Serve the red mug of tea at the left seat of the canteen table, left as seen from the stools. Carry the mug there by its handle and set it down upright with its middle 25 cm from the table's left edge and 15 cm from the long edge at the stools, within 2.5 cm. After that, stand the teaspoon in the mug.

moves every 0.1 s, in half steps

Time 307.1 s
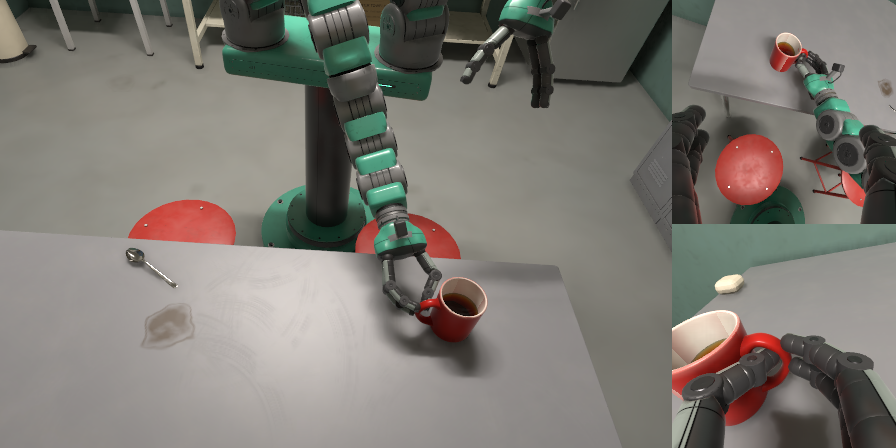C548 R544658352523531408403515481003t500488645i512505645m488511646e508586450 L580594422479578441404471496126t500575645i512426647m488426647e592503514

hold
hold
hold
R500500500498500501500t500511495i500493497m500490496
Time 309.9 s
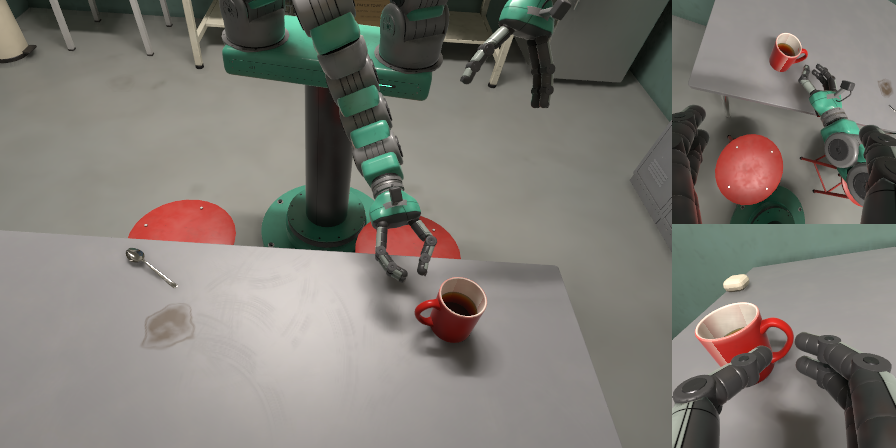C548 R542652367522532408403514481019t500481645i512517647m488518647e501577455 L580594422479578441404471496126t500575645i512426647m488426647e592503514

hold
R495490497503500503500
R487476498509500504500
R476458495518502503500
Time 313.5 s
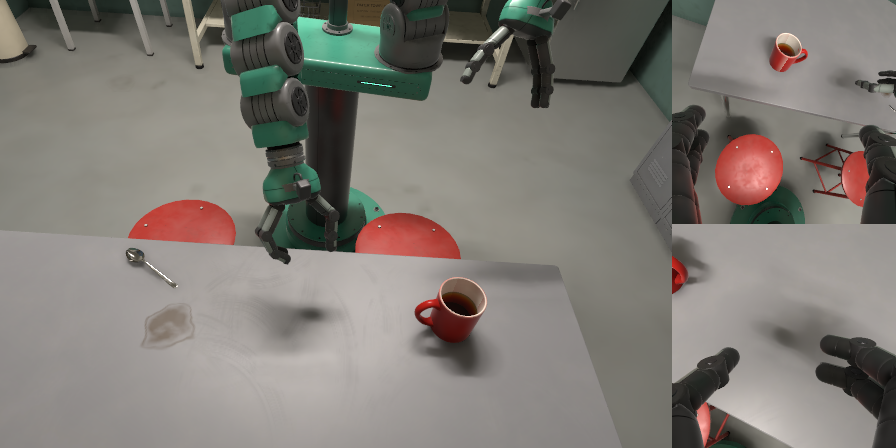C548 R494643367520583448411494456062t500454645i512534636m488531632e475542450 L580594422479578441404471496126t500575645i512426647m488426647e592503514

R426520503518482513500t500509490i500489495m500490498
R425518501519482515500t500511487i500490499m500488500
R424520503519482515500t500510490i500489500m500495500
R424518503518482513500t500508494i500495500m500495500
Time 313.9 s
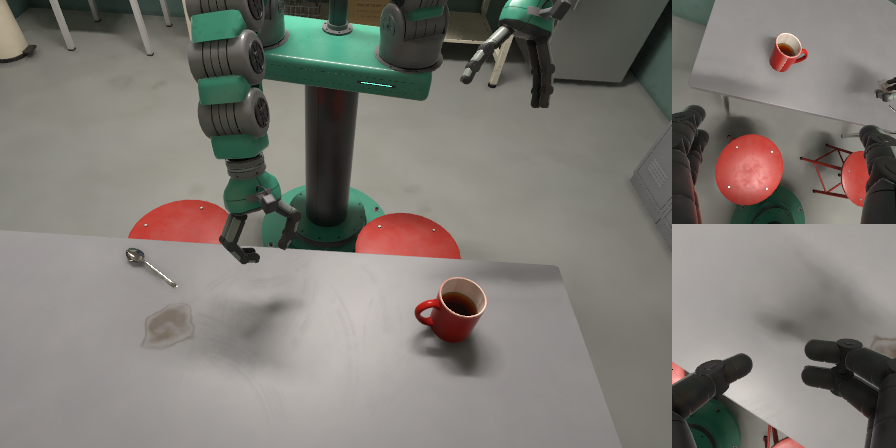C548 R477647368516591463418491443036t500468631i512522631m488520631e465545445 L580594422479578441404471496126t500575645i512426647m488426647e592503514

R426520505517482514500t500506498i500495500m500497500
R428518502515482514500t500505500
R428522502516484512500t500506500
R428526502515486510500t500507500
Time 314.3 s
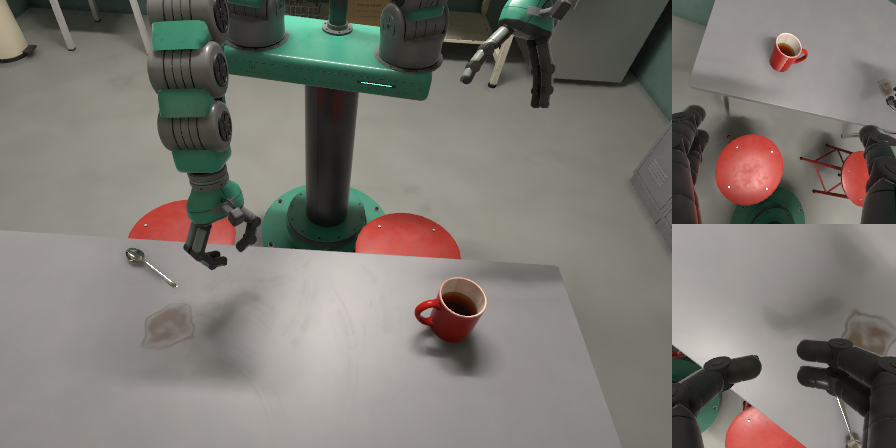C548 R463651370511596475426491433027t500474629i512518631m488518631e455549439 L580594422479578441404471496126t500575645i512426647m488426647e592503514

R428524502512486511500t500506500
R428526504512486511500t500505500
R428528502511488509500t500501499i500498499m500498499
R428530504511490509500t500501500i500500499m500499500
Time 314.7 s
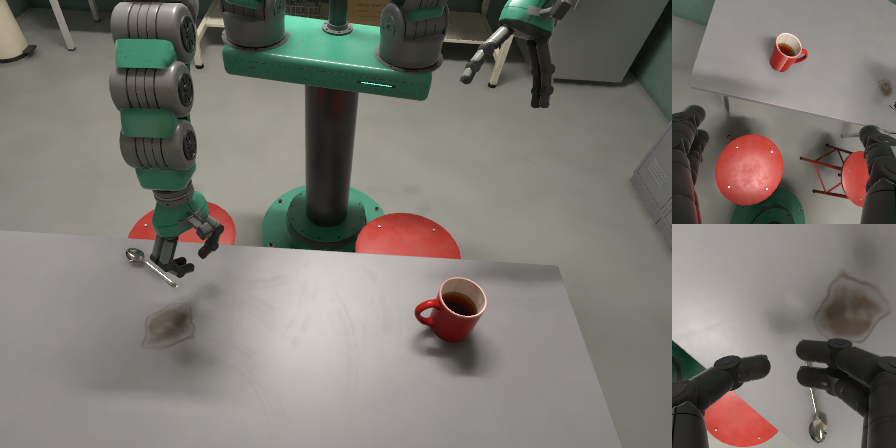C548 R445657371505599487435493424019t500481629i512517631m488517630e444556435 L580594422479578441404471496126t500575645i512426647m488426647e592503514

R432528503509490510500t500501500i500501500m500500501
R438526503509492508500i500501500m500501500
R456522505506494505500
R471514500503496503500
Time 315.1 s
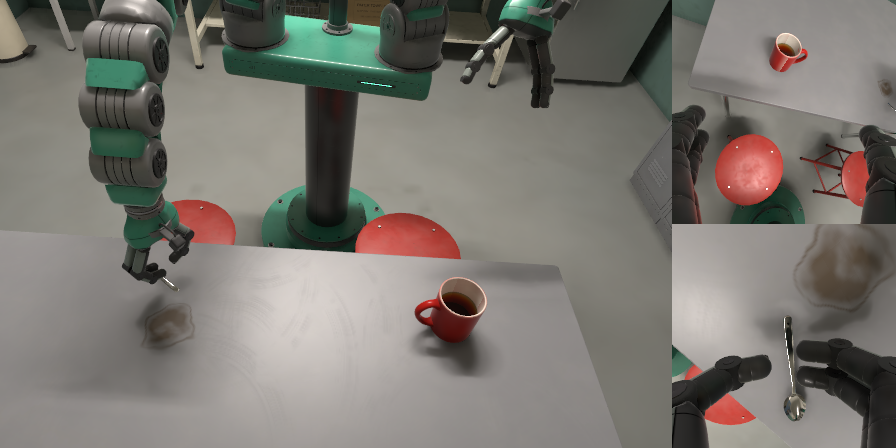C548 R432663372500600493440494420018t500482629i512517630m488517630e436562432 L580594422479578441404471496126t500575645i512426647m488426647e592503514

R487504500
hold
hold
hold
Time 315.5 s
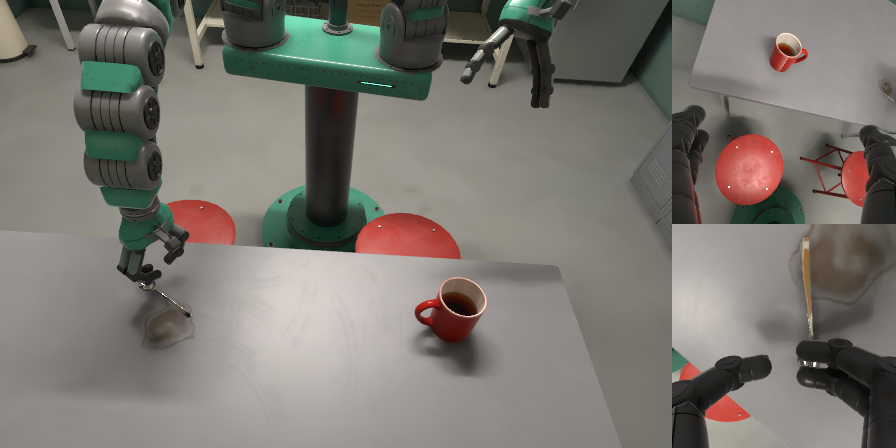C548 R430664372499600494441494419018t500482629i512517630m488517630e435563431 L580594422479578441404471496126t500575645i512426647m488426647e592503514

hold
R505502490
R513502480500498500500
R525506466502494499500
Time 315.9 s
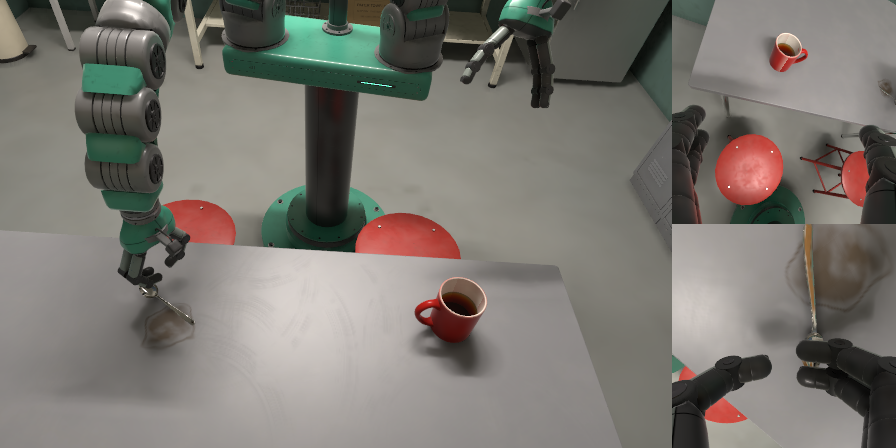C548 R431663369499600493441494419018t500482629i512517630m488517630e435565430 L580594422479578441404471496126t500575645i512426647m488426647e592503514

R535512455504492499500
R540510445502494499500
R539510447502494499500e518570461
R528508459e518558470
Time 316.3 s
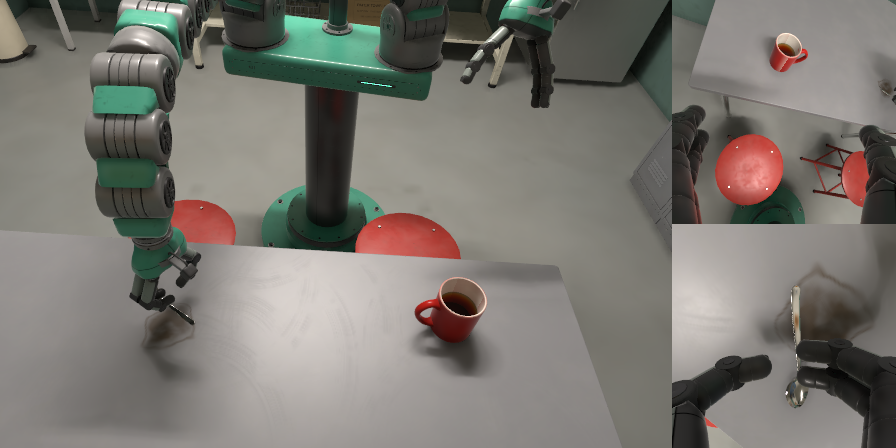C548 R439665359499600497446497416018t500482629i512517630m488517630e438579422 L580594422479578441404471496126t500575645i512426647m488426647e592503514

R516508477500496500500
R507506490
hold
hold
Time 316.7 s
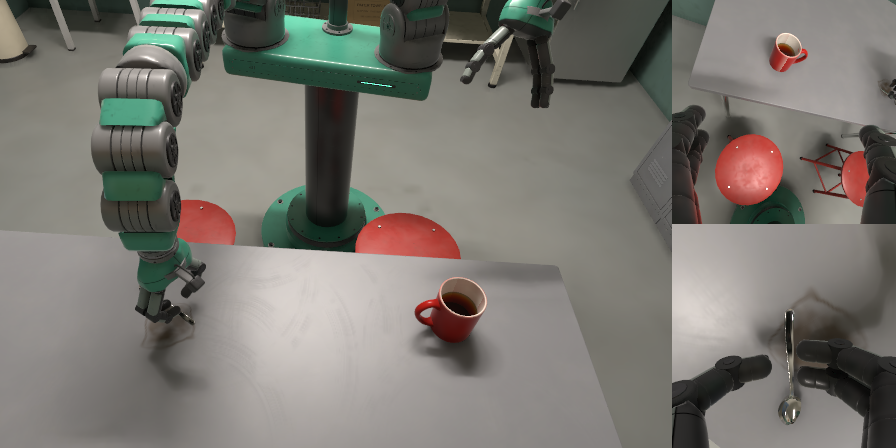C548 R441666356500600497447497415018t500482629i512517630m488517630e439585420 L580594422479578441404471496126t500575645i512426647m488426647e592503514

hold
R503504497500502500500
R506512492
R509522487499504498500
